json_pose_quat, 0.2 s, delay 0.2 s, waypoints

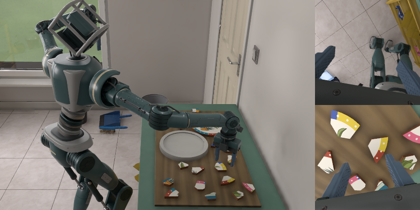R 294 -704 115, -1 0 -100, 20 -98 0, 63. L 329 301 399, 0 -1 -100, 0 -100 1, 110. Base. Camera -791 -1342 1033, 63 62 -47, 70 -71 1
{"right": {"position": [0.294, -0.704, 0.115], "rotation": [0.001, 0.995, 0.099, -0.006], "gripper": 0.063}, "left": {"position": [0.329, 0.301, 0.399], "rotation": [0.004, 1.000, -0.001, 0.001], "gripper": 0.110}, "base": [0.000, 0.000, 0.000]}

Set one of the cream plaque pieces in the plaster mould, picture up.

{"right": {"position": [0.292, -0.723, 0.070], "rotation": [0.003, 0.987, -0.158, -0.001]}, "left": {"position": [0.329, 0.300, 0.398], "rotation": [0.000, 1.000, 0.000, 0.001]}}
